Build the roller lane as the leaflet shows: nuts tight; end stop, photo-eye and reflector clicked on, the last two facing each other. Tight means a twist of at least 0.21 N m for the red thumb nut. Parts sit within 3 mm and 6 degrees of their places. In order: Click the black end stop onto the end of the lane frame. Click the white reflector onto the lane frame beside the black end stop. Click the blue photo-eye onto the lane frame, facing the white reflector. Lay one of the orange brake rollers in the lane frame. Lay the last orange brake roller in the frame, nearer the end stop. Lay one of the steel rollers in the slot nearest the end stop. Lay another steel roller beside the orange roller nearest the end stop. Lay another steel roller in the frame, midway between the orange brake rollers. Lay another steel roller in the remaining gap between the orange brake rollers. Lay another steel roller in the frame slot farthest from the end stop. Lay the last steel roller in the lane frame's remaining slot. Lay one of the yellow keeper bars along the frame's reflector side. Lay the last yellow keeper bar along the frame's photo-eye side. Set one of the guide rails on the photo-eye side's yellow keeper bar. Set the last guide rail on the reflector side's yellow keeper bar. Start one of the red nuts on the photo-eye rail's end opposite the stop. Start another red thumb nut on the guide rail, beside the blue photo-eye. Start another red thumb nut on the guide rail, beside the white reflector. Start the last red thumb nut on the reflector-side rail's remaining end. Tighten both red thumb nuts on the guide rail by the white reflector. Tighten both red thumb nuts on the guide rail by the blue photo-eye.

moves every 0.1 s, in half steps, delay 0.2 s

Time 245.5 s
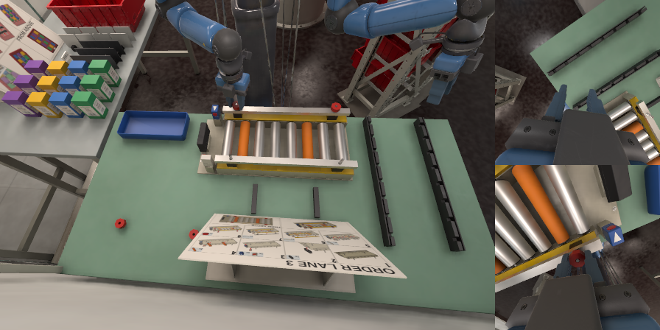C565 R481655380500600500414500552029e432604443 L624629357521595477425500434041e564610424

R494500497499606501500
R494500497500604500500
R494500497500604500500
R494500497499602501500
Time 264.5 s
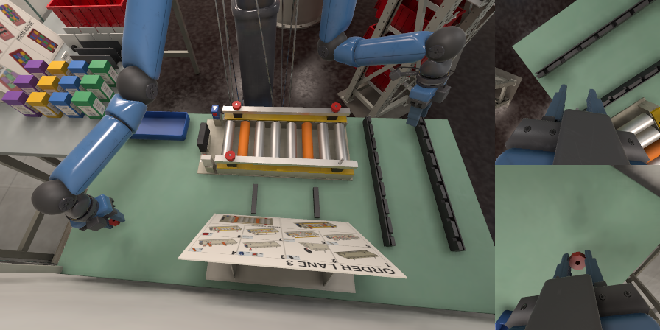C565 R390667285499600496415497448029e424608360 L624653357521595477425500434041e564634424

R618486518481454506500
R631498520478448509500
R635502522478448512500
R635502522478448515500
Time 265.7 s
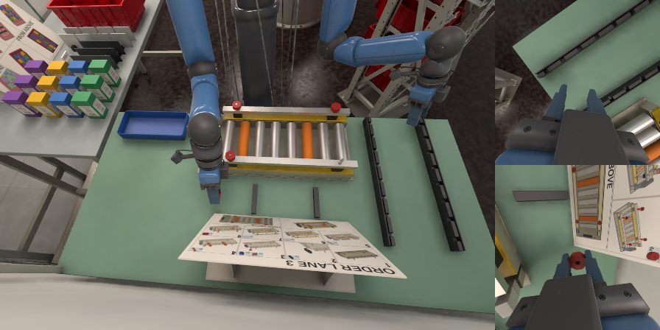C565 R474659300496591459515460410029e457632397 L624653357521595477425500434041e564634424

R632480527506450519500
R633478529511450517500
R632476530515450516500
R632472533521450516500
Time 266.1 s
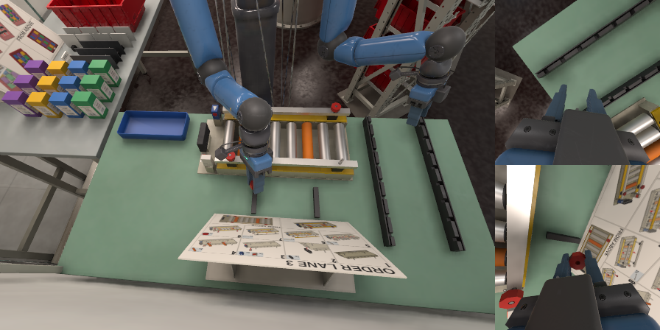C565 R504655306498592461554468422029e466630393 L624653357521595477425500434041e564634424

R630470534524450514500
R629468536527448511500
R627468537531448510500
R629470539531448507500
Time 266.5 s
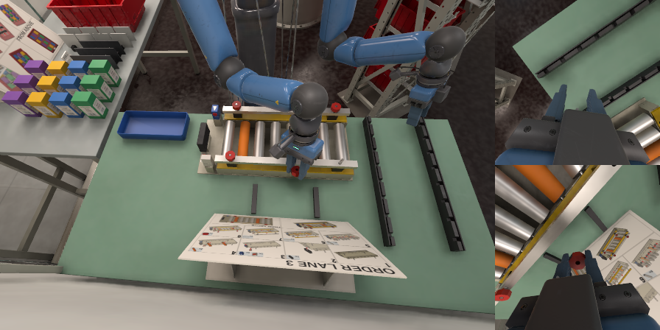C565 R533649315499597477583488446029e483622383 L624653357521595477425500434041e564634424

R618478535530452502500
R590498526521464499500
R556514516514478498500
R524516505507490499500
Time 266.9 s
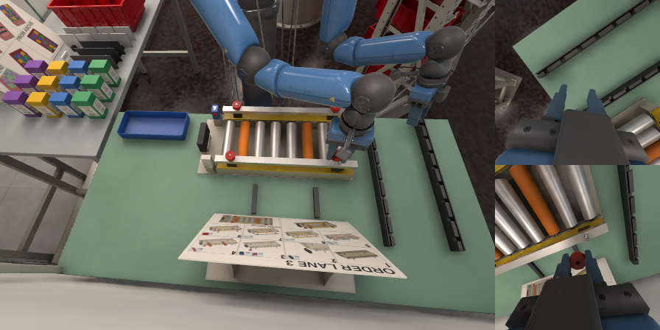C565 R558645323499600497597500477029e500608375 L624654357521595477425500434041e564634424

R503510500501498499500
R499506499
hold
hold
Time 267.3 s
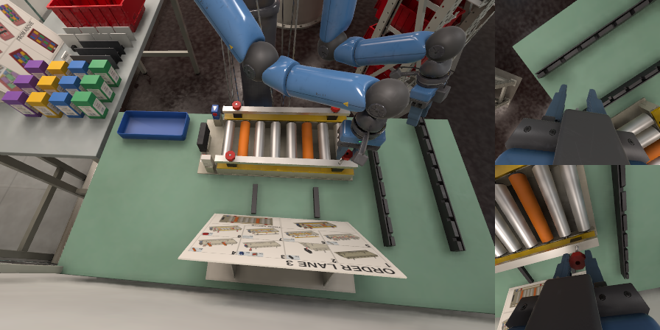C565 R561648323500600500598500481029e502606374 L624653357521595477425500434041e564634424

R500500500
R497504500
R497508500499500499500
R499510499
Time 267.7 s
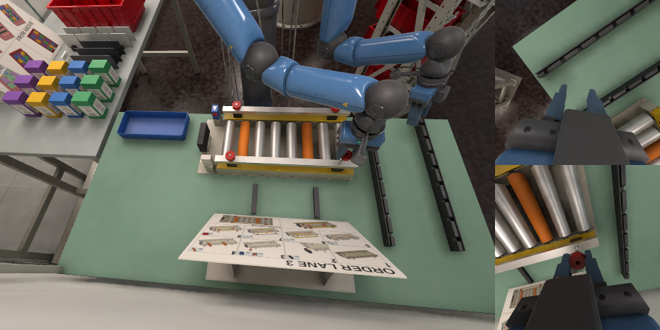C565 R561648323500600500598500481029e502606374 L624654357521595477425500434041e564634424

R500510500
R500510500
R500510500
R500510500
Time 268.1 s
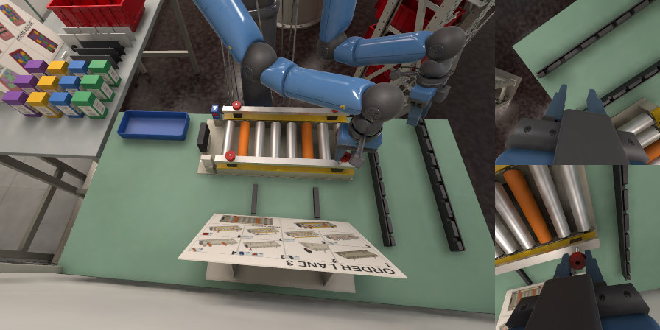C565 R561650323501600499598499481029e501607375 L624653357521595477425500434041e564634424

R499510501
R499510501
R499514501
R500500500500500500500
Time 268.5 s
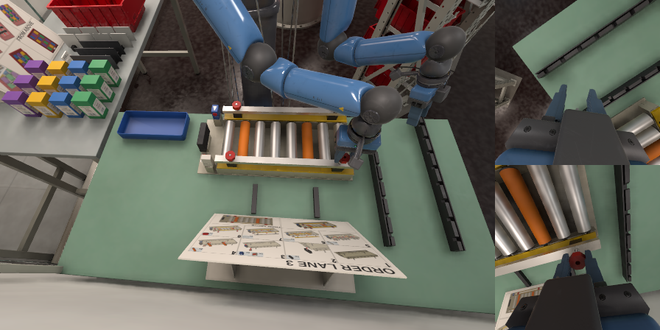C565 R561652323501600499598499481029e501607375 L624653357521595477425500434041e564634424

hold
hold
hold
hold
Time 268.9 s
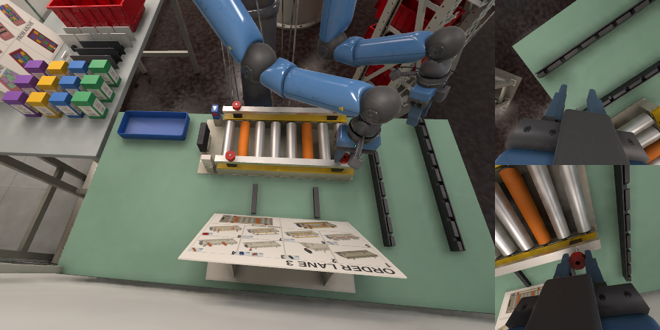C565 R561652323501600499598499481029e501607375 L624654357521595477425500434041e564634424

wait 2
R499502501
R499506501
R499510501501500501500
R499516501
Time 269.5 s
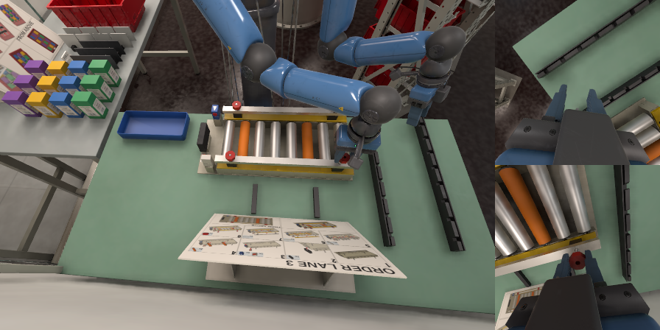C565 R561652323501600499598499481029e501608375 L624653357521595477425500434041e564634424

R499520501
R500500500
hold
hold
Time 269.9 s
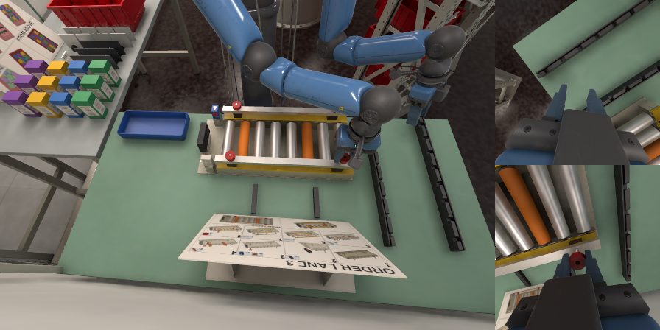C565 R561652323500600499598500481029e501607375 L624653357521595477425500434041e564634424

hold
hold
hold
R500502500
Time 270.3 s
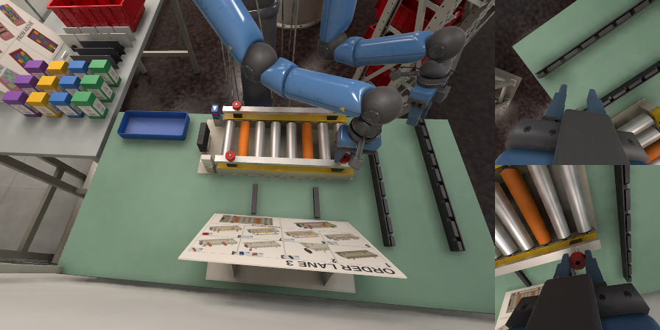C565 R561652323500600500598500481029e501607375 L624653357521595477425500434041e564634424

R500504500
hold
R500506500
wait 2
R499506501
hold
R501508501
hold
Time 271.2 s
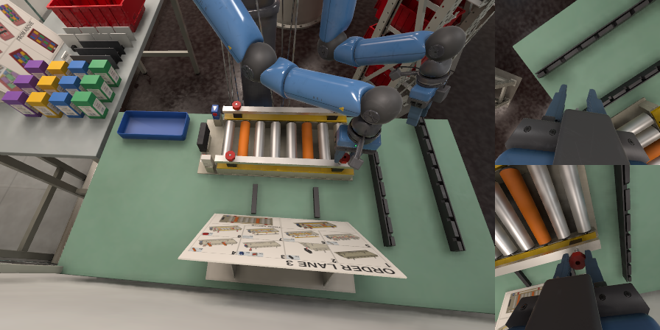C565 R561652323500600499598499481029e501607375 L624653357521595477425500434041e564634424

R501506499
hold
hold
R500506497
R497506497
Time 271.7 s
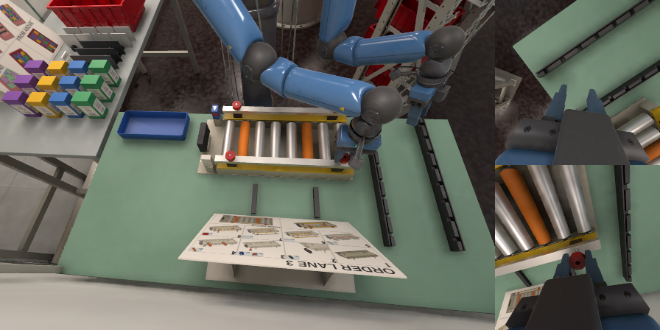C565 R561652323500600500598500481029e501607375 L624653357521595477425500434041e564634424

hold
hold
R497508500
R496508501
R496506501
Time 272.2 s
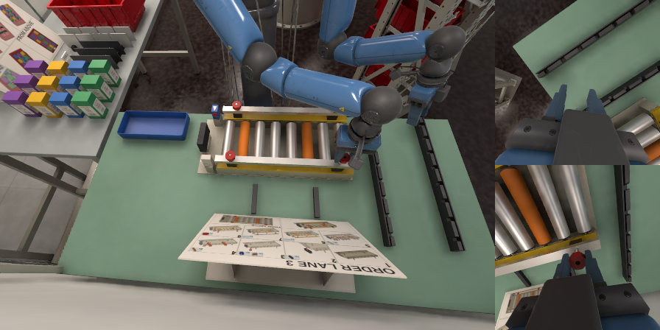C565 R561652323501600500598499481029e501607375 L624653357521595477425500434041e564634424

R497506503
R498508504
hold
R500508506
R501508504
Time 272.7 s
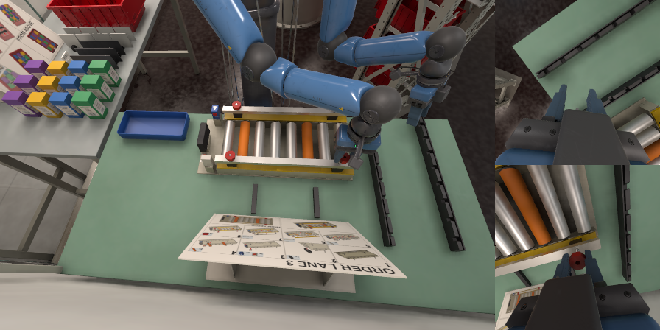C565 R561652323501600499598499481029e501607375 L624653357521595477425500434041e564634424

R504508504
R504506502
R500502500
hold
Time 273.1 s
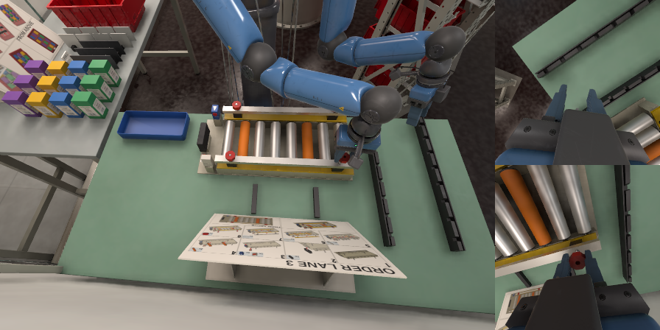C565 R561653324500600500598500481029e501607375 L624653357521595477425500434041e564634424

R500504500
R500506500
R500508500
R500508500
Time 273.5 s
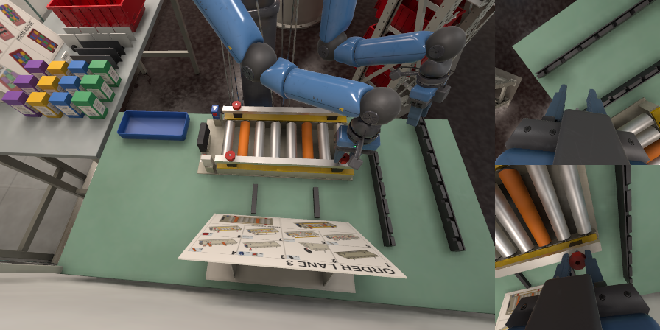C565 R561654324500600500598500481029e501608375 L624653357521595477425500434041e564634424

R500508500
R500508500
R499508501
R499508501
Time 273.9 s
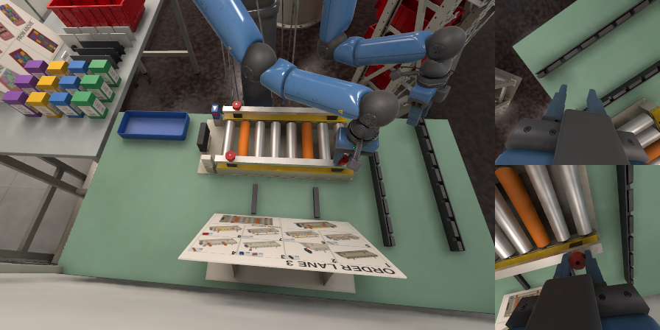C565 R561655324500600500598500481029e501608376 L624653357521595477425500434041e564634424

R500506500
R500508500500500500500
R500510500
R499510501501500501500
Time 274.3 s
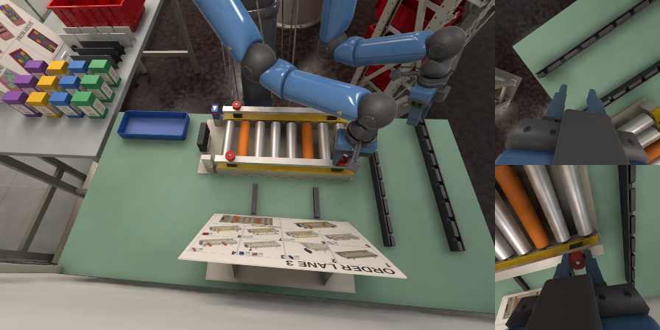C565 R561657324500600500598500481029e501608375 L624653357521595477425500434041e564634424

hold
hold
hold
hold
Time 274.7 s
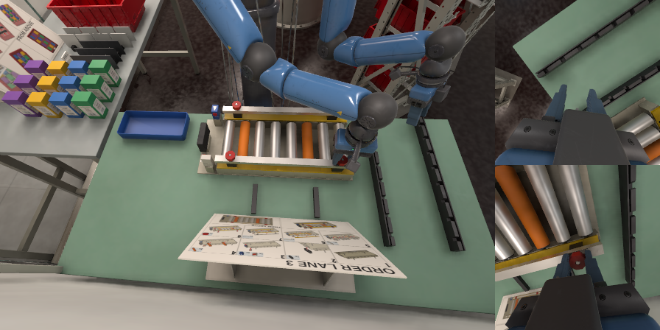C565 R561657324500600500598500481029e501608375 L624653357521595477425500434041e564634424

hold
R501500499500500500500
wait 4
R500500500500526500500
R500500500500556500500
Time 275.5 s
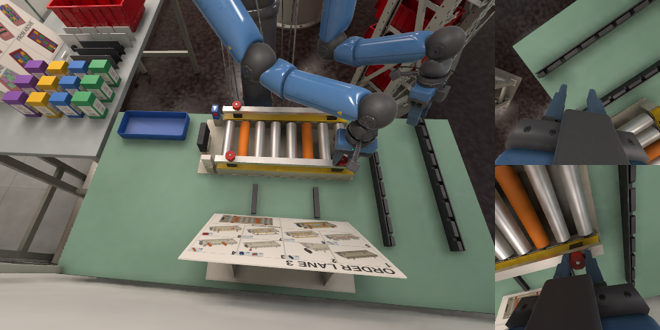C565 R561657324500600500598500481029e501608375 L624653357521595477425500434041e564634424

R500500500500580500500
R500500500500596500500
R500500500500604500500
R500500500500604500500
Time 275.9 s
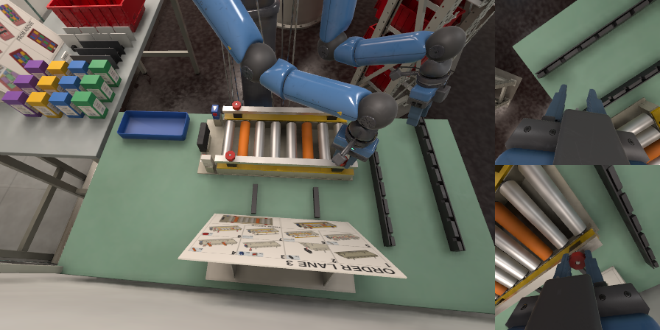C565 R561657324500600500565500424029e501608375 L624653357521595477425500434041e564634424

R500500500500604500500
R500500500500604500500
R500500500499604499500
R501500501499606499500
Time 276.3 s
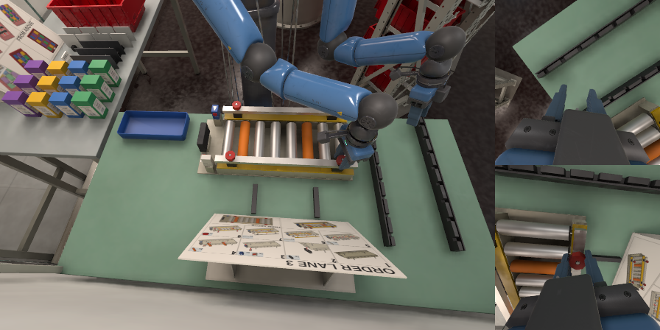C565 R561657324500600500500500400029e501608375 L624653357521595477425500434041e564634424

R501500501499604499500
R501500501499604499500
R501500501499604499500
R501500501499604499500
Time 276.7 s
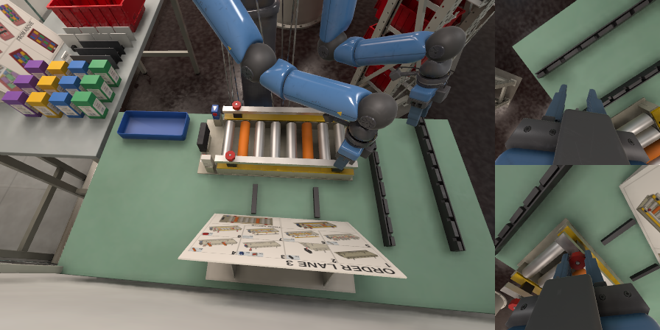C565 R561657324500600500428500431029e501608376 L624653357521595477425500434041e564634424

R501500501499604499500
R501500501499604499500
R501500501499606499500
R501500501499604499500
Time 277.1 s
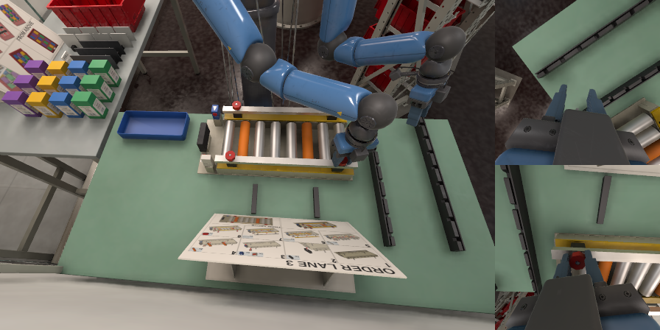C565 R561657324500600500400500504029e501608376 L624653357521595477425500434041e564634424

R503500500499604499500
R503500500499604499500
R503500500499604499500
R503500500499604499500
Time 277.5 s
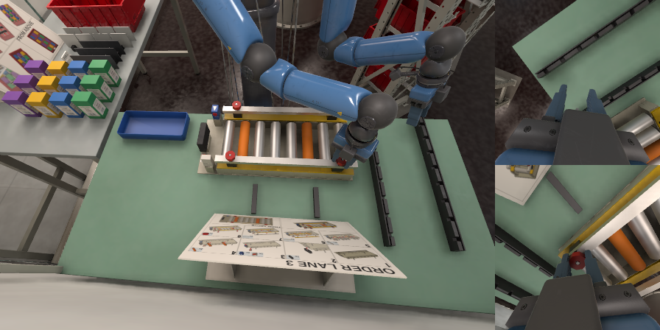C565 R561657324500600500434500575029e501608375 L624653357521595477425500434041e564634424

R503500500499604499500
R503500500497602500500
R503500500497586500500
R503500500499566499500
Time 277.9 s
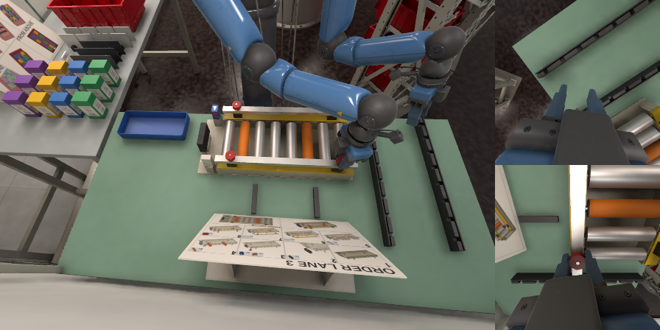C565 R561657324500600500508500600029e501608375 L624653357521595477425500434041e564634424

R503500500500538500500
hold
hold
R501500499500500500514
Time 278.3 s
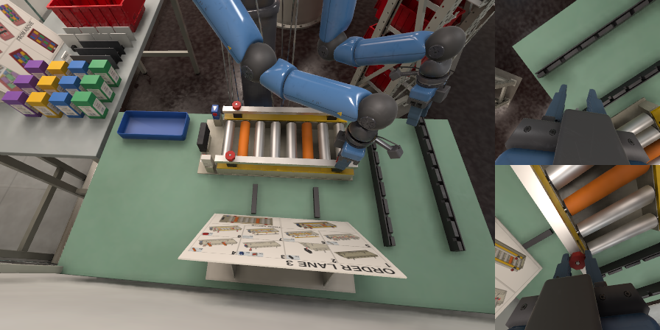C565 R561657324500600500539500592029e501608375 L624653357521595477425500434041e564634424

R501500499500500500512
hold
hold
hold
hold
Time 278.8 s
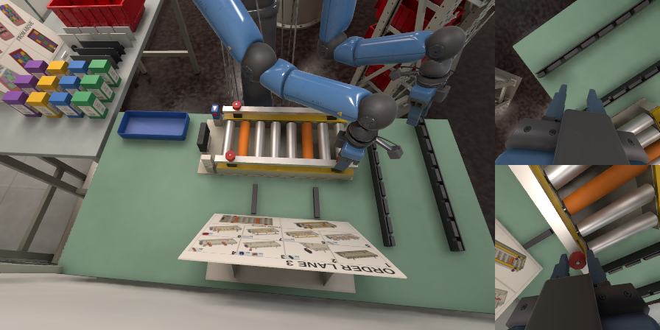C565 R561657324500600500539500592043e501607375 L624653357521595477425500434041e564634424

hold
hold
hold
hold
